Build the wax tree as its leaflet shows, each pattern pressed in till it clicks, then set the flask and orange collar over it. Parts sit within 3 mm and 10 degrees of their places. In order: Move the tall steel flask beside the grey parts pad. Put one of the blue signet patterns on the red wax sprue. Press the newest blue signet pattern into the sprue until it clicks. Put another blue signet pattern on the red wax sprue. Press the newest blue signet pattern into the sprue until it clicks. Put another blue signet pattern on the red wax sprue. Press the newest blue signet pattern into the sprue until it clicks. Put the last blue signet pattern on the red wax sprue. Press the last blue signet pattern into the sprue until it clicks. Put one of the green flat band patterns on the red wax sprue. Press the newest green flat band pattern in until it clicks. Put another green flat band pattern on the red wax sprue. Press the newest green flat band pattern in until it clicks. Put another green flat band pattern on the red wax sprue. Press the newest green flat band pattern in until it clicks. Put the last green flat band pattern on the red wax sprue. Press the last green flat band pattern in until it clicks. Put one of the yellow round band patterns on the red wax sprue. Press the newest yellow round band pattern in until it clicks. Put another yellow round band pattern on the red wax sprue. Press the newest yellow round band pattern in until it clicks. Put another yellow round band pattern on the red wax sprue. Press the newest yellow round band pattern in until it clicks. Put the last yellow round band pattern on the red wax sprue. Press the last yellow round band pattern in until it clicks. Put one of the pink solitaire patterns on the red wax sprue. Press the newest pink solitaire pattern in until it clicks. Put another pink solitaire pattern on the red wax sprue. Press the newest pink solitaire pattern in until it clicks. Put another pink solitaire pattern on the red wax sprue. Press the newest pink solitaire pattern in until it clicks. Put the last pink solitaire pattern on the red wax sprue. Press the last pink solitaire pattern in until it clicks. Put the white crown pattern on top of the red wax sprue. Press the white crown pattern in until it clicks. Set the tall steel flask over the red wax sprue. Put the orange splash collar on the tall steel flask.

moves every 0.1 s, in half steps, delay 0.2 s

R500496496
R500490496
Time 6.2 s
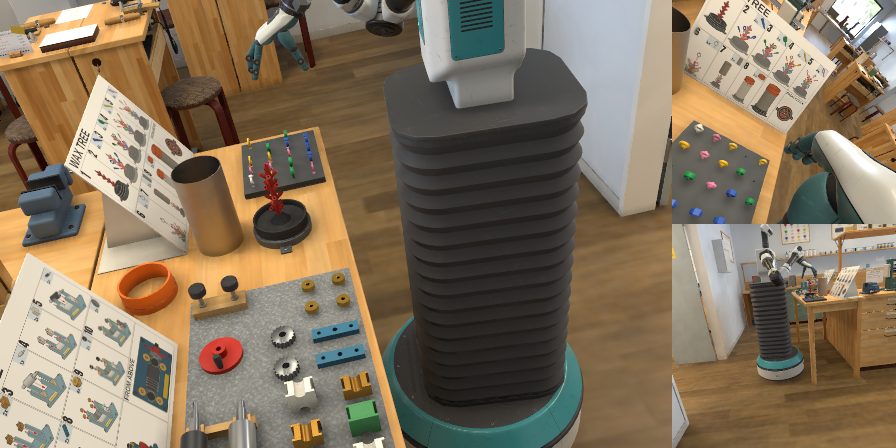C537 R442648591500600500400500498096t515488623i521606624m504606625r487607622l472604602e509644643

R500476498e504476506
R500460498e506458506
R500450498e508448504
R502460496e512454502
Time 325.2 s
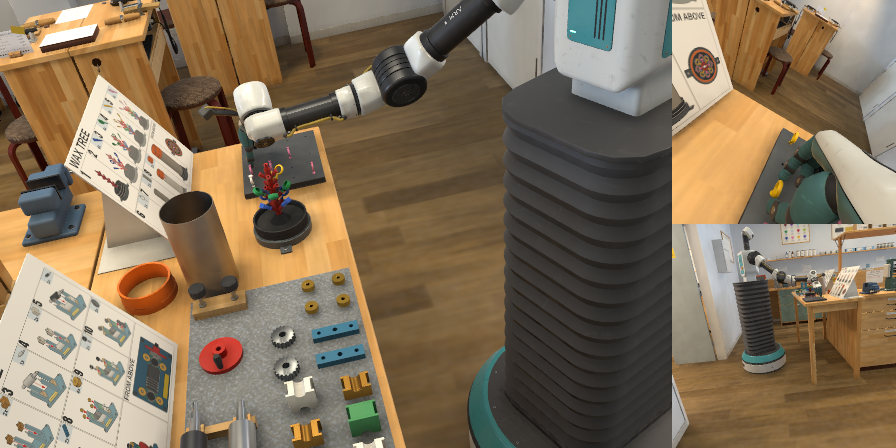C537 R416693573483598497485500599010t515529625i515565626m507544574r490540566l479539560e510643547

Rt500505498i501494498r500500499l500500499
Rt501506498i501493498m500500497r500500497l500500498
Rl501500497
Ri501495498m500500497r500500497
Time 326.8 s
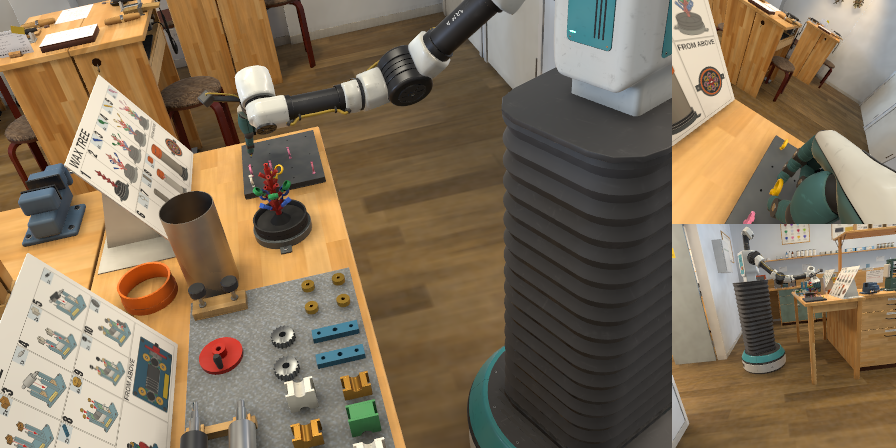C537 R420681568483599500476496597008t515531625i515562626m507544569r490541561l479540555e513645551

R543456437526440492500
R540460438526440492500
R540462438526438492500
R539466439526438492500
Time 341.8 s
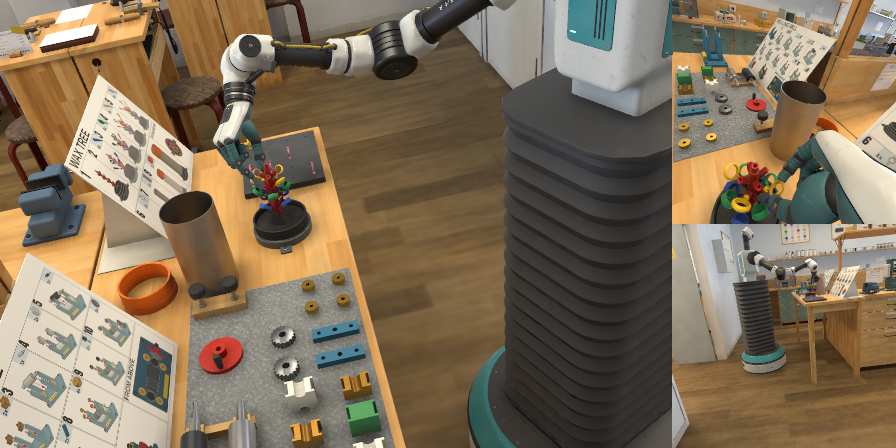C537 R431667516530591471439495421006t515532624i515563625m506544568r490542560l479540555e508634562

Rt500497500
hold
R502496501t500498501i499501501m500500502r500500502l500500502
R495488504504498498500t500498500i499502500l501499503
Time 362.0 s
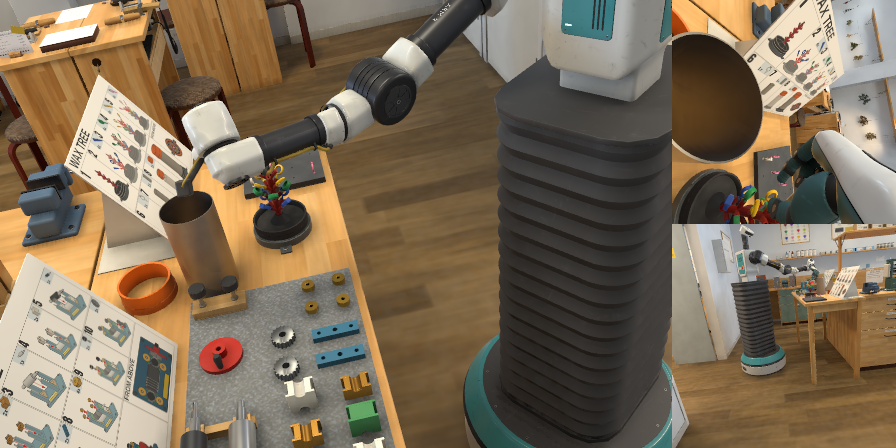C537 R425656502534585541425499566011t515528624i515564626m506543574r490541566l478540558e499625500

R498538612487534528500
R504538613487532528500
R510538611487532528500
R515540614488530528500
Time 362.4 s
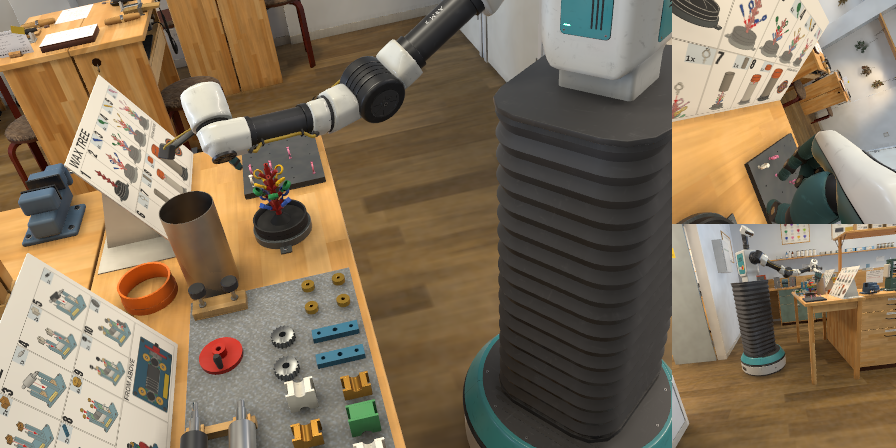C537 R419664525525595521447495585013t515527625i515566626m506543574r490540566l478539559e496634519

R522540612489526523500
R531540612489526521500
R544536607490524517500
R552534598490520511500
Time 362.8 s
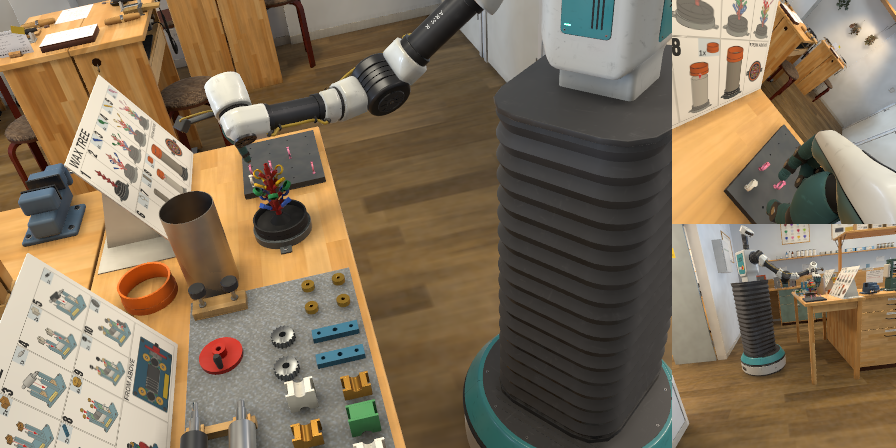C537 R421673548509599509467495594013t515527625i515566626m506543574r490540566l478539559e501643545

R557528585493516506500
R557522568495512503500
R550516551496510501500
R542508535
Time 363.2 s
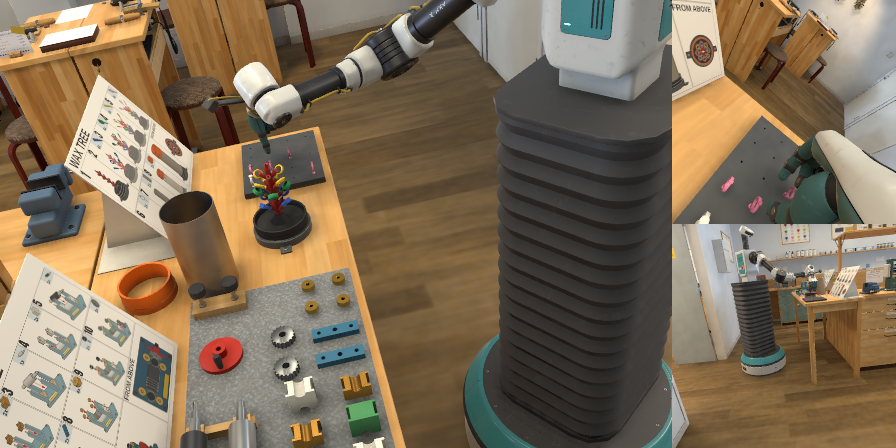C537 R430681568500600502481498598013t515527625i515566626m506543574r490540566l478539559e509638577

R530506519
R518506508
R509504502500500498500
R502500501
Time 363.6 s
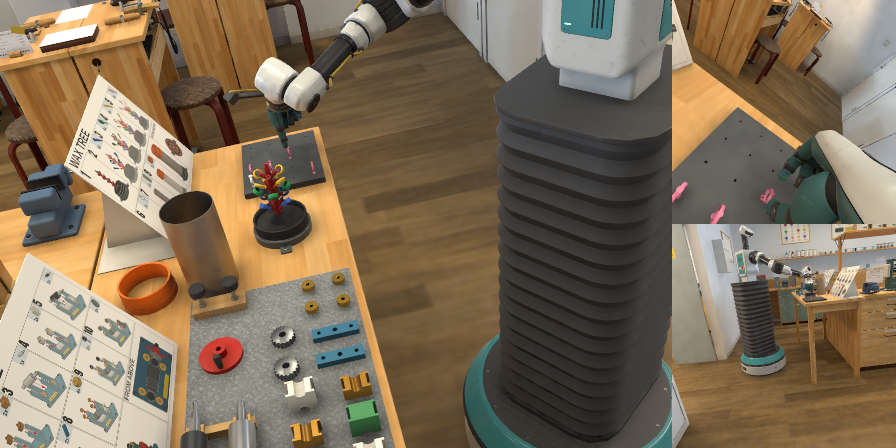C537 R439684576499600500485500599013t515527625i515566626m506543574r490540566l478539559e510620594

hold
hold
R502498500
R501510498
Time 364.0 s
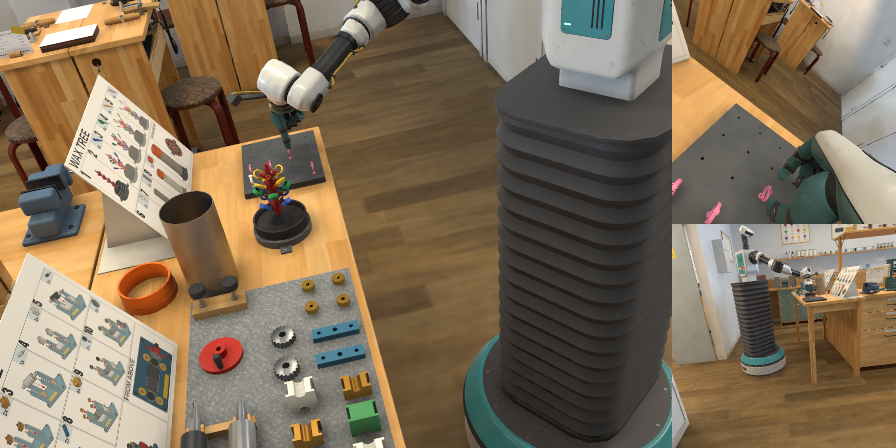C537 R440685576500600500485500599013t515527625i515566626m506543574r490540566l478539559e511619595

R500522498
R501528498
R501524498t500502500i500499500
R502516500
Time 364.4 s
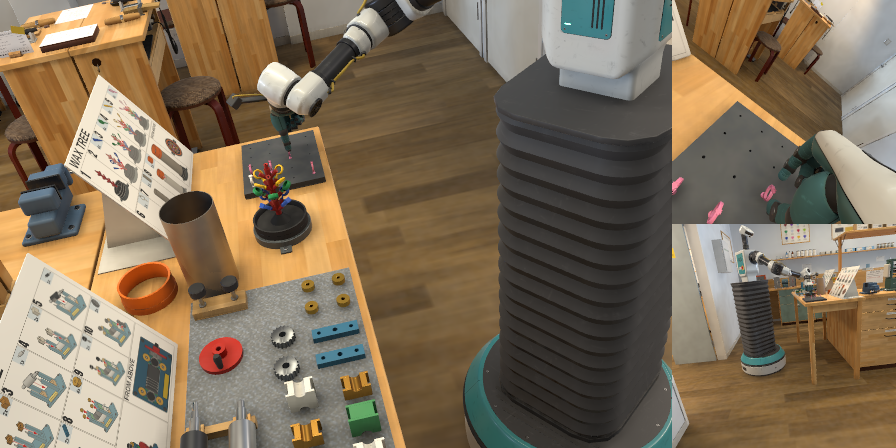C537 R439689577500600500486500599013t515527625i515566626m506543574r490540566l478539559e513627592

R502508500i500499500
R502502500
hold
R501498498
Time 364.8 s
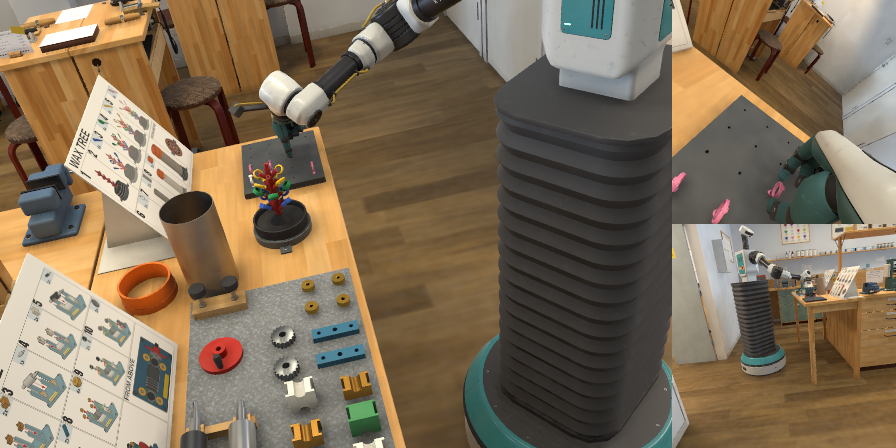C537 R439692577500600500485500599011t515529625i515565626m506543574r490540566l478539559e514631590

hold
hold
hold
R503496497
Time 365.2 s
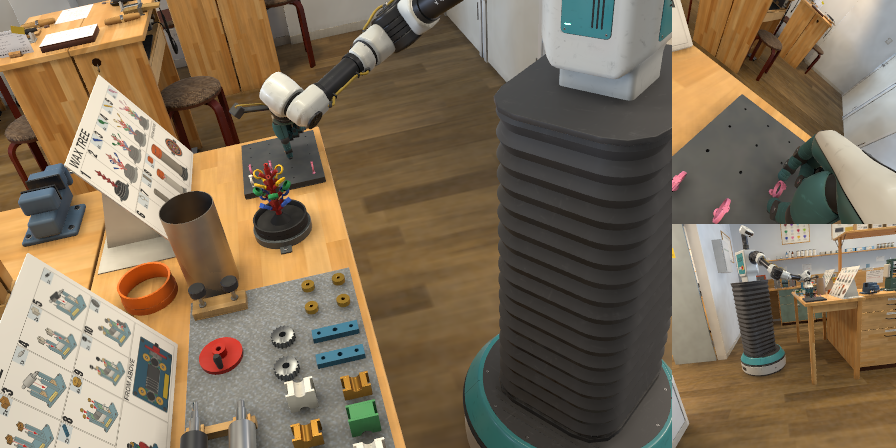C537 R439693576500600500485500599011t515529625i515565626m506543574r490540566l478539559e514632590

Rt500506500i500494500
R504496499
Rt500506500i500493500
Rt501504498i501495498m500500499r500500499
Rt501505498m500500497r500500497l501500498
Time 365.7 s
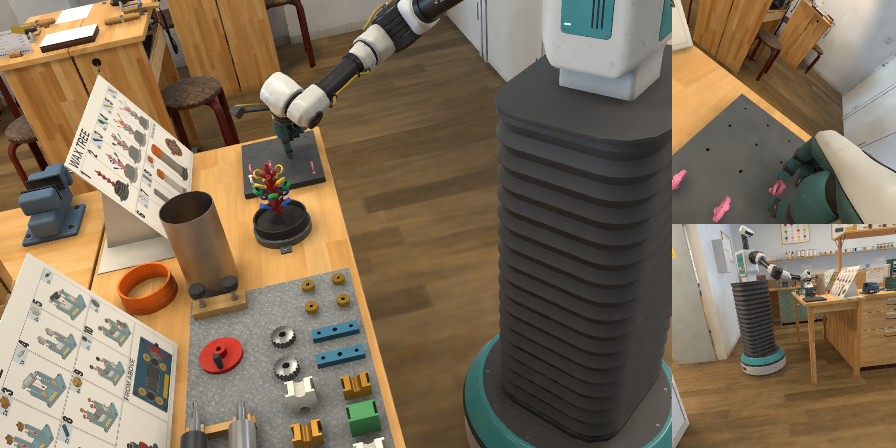C537 R440693576500600500485500599007t515531625i515563626m506543574r490540566l478539559e515632590

hold
Rm500500497r500500497l500500497
Rm500500497r500500497
hold
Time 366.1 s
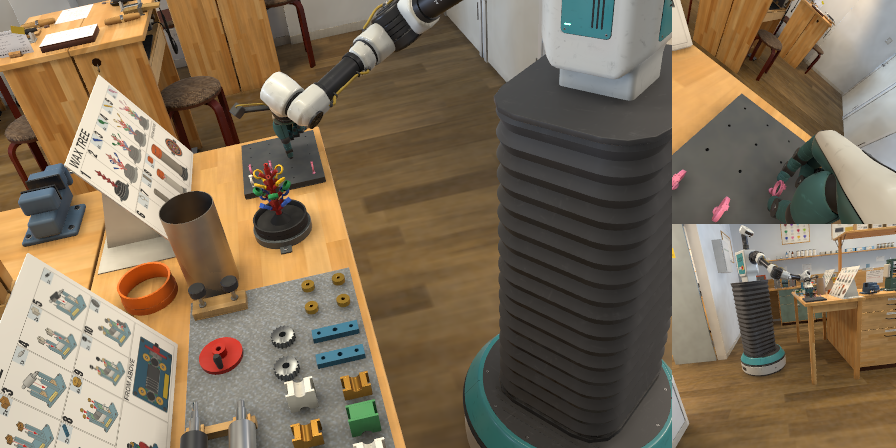C537 R440693576500600500485500599007t515531625i516562625m506543572r490540564l479540558e515631590

R501494498
R501490498
R502480500
R500472500
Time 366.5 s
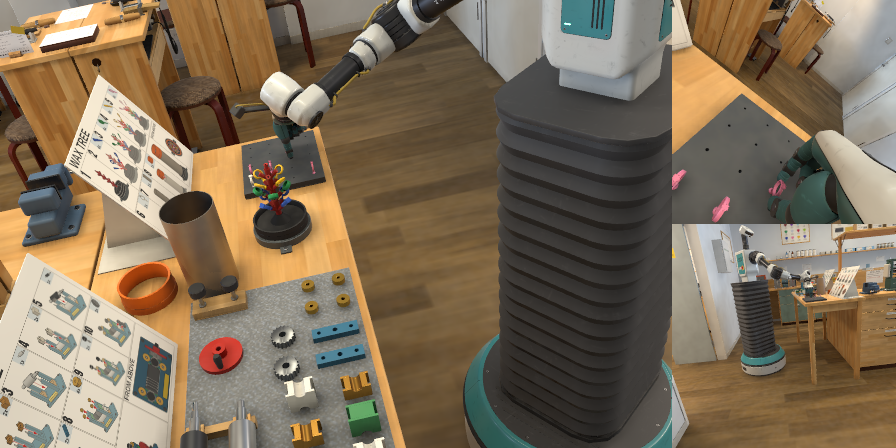C537 R440693576500600500486500599007t515531625i516562625m506544569r491540561l478539556e515631590

R494458501
R484444502500498498500
R466430490501490496500
R456422474500478494500
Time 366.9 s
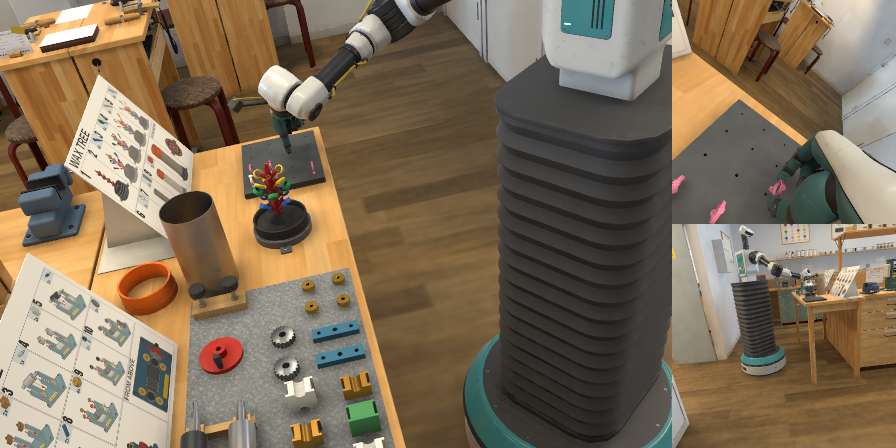C537 R439688577500600500486500599007t515531625i516562625m506544569r491540561l478539556e512625593

R456424447502464491500
R461430427504454491500
R473446410506448490500
R481454402510444489500
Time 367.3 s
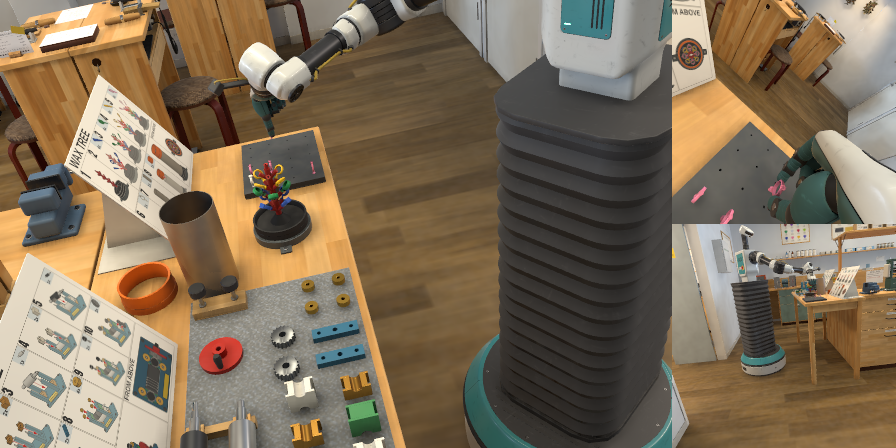C537 R431673572504600501471500596007t515531625i516562625m506544569r491540561l478539556e507623589

R490464395514442488500
R497468391518440489500
R504470387522440488500
R510470384526440489500
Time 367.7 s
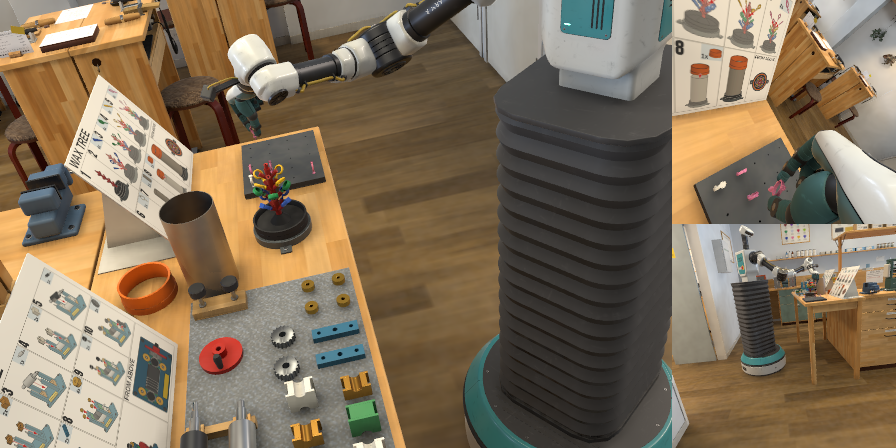C537 R426662550511599511433499574007t515531625i516562625m506544569r491540561l478539556e504642562

R514472383529440491500
R520474383532442490500
R526476384536444489500
R533478388539446490500
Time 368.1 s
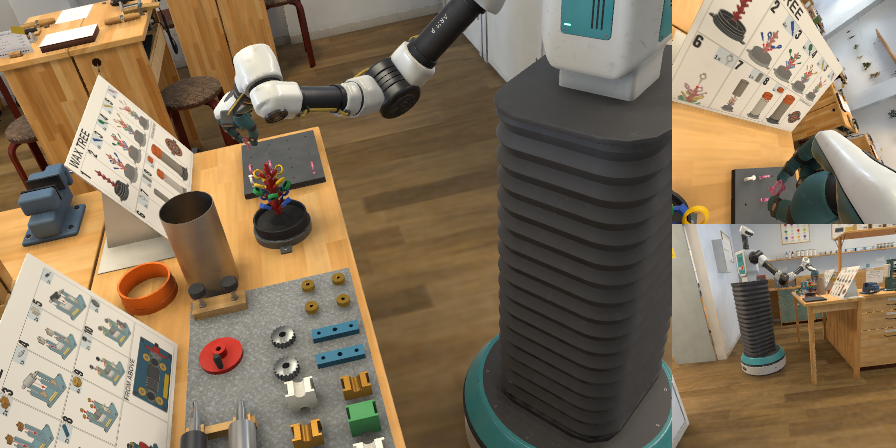C537 R427657530510595531410495544007t515531625i516562625m506544569r491540561l478539556e506648542

R539484393539448492500
R544492404539454492500
R545506427533464494500
R542520454524476496500
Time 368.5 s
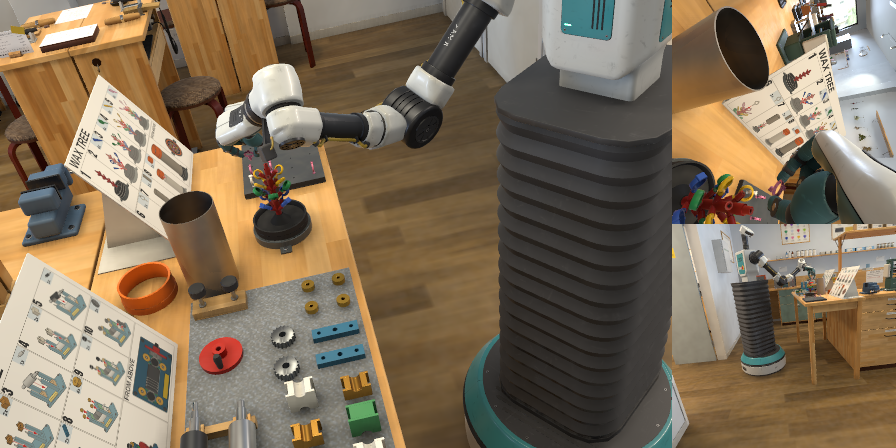C537 R432653508499582557400496505007t515531625i516562625m506544569r491540561l478539556e514652518

R529526482512488499500
R516520500
R507510504
hold
